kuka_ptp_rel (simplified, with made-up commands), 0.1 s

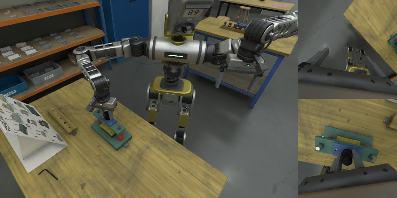R joints 78 68 -79 113 -94 91 -131, 393 -301 140, -1 1 -100, -7 -100 -1, 31. L joints -21 133 49 107 133 -94 45, 354 238 389, 0 0 -100, 0 -100 0, 110. Torso joints 476. Base. Camera 916 4 776, -73 -13 -67, -19 98 1

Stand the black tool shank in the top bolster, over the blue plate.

R: PTP_REL {A1 -0.43, A2 0.02, A3 0.49, A4 0.10, A5 -0.16, A6 0.07, A7 11.16}
R: GRIP(20.7)
